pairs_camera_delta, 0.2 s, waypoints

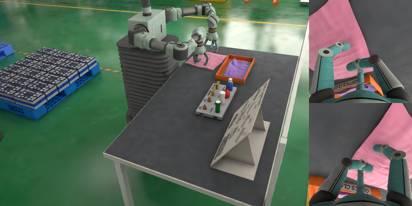R 328 -289 2027, 8 81 58, 55 -52 65, 57, tips 0 23 114, 38 22 147, -37 21 147. L 449 -419 2160, 8 81 58, 46 -54 70, 53, tips 0 -26 111, 32 -19 147, -35 -21 146. Base. Camera 990, -9 -81 -58

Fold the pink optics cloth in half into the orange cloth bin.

R: position x=+0 y=+4 z=+3 rotation rx=+0.4 ry=-0.2 rz=-0.2 grip=-1 thumb thumb_x=+0 thumb_y=+0 thumb_z=-1 index index_x=+0 index_y=+0 index_z=+0 middle middle_x=+0 middle_y=+0 middle_z=+0 | L: position x=+0 y=+0 z=+0 rotation rx=-0.6 ry=+0.3 rz=-0.4 grip=-1 thumb thumb_x=+0 thumb_y=+0 thumb_z=-1 index index_x=+0 index_y=+0 index_z=+0 middle middle_x=+0 middle_y=+0 middle_z=+0 | base forward=+0 left=+0 turn_left=+0.0
